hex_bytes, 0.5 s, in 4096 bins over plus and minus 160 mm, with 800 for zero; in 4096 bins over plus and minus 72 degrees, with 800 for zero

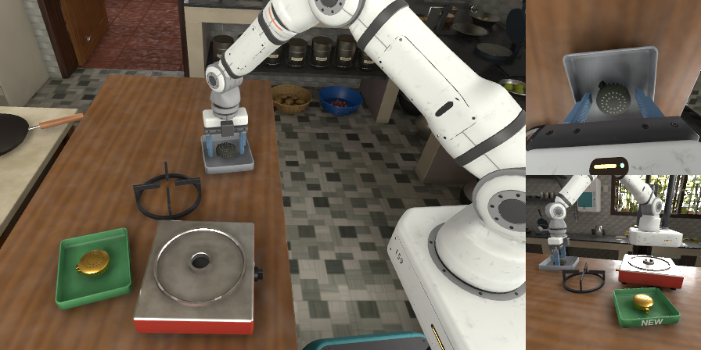R -68 619 809, 1 100 1, 98 -1 21, 76. Base. Camera 642, 4 66 75, 100 -5 0

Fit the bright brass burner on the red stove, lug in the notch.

7C57D562C7FE7FE81C4EB800800800
